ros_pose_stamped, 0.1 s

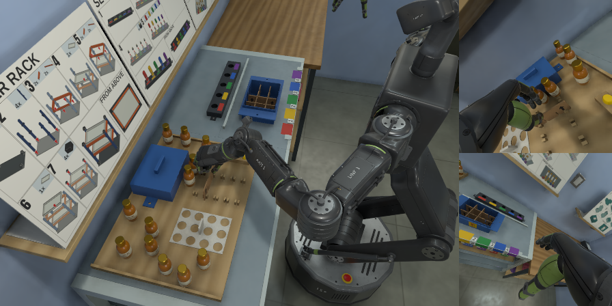R 313 -372 1168, 0 0 -100, 100 0 0, 96, tips 15 -12 123, 21 106 124, 4 106 125, -13 107 122, -28 104 102. L 498 388 925, 10 1 -100, -96 -25 -10, 14, tips 15 -32 124, 24 -61 125, 6 -62 126, -10 -40 66, -22 -39 60. Base. Camera 112 956 1778, 32 -58 -75, -88 -48 0
right_pose: {position: {x: 0.3132, y: -0.3723, z: 1.1676}, orientation: {x: -0.707, y: -0.707, z: 0.000, w: 0.000}}
right_gripper: {position: 0.0960}
right_thumb: {thumb_x: 0.0149, thumb_y: -0.0120, thumb_z: 0.1231}
right_index: {index_x: 0.0211, index_y: 0.1056, index_z: 0.1242}
right_middle: {middle_x: 0.0040, middle_y: 0.1063, middle_z: 0.1253}
right_ring: {ring_x: -0.0125, ring_y: 0.1067, ring_z: 0.1216}
right_little: {little_x: -0.0281, little_y: 0.1044, little_z: 0.1022}
left_pose: {position: {x: 0.4980, y: 0.3884, z: 0.9248}, orientation: {x: -0.791, y: 0.609, z: -0.034, w: 0.035}}
left_gripper: {position: 0.0143}
left_thumb: {thumb_x: 0.0148, thumb_y: -0.0322, thumb_z: 0.1242}
left_index: {index_x: 0.0242, index_y: -0.0613, index_z: 0.1255}
left_middle: {middle_x: 0.0060, middle_y: -0.0617, middle_z: 0.1257}
left_ring: {ring_x: -0.0098, ring_y: -0.0404, ring_z: 0.0656}
left_little: {little_x: -0.0215, little_y: -0.0391, little_z: 0.0598}
base: {forward: 0.0000, left: 0.0000, turn_left: 0.000}

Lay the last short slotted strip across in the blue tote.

right_pose: {position: {x: 0.3135, y: -0.3722, z: 1.1676}, orientation: {x: -0.707, y: -0.707, z: 0.000, w: 0.001}}
left_pose: {position: {x: 0.4976, y: 0.3880, z: 0.9020}, orientation: {x: -0.791, y: 0.609, z: -0.035, w: 0.035}}
left_gripper: {position: 0.0145}
left_thumb: {thumb_x: 0.0148, thumb_y: -0.0320, thumb_z: 0.1243}
left_index: {index_x: 0.0244, index_y: -0.0608, index_z: 0.1257}
left_middle: {middle_x: 0.0060, middle_y: -0.0612, middle_z: 0.1259}
left_ring: {ring_x: -0.0098, ring_y: -0.0403, ring_z: 0.0658}
left_little: {little_x: -0.0213, little_y: -0.0391, little_z: 0.0598}
base: {forward: 0.0000, left: 0.0001, turn_left: 0.000}
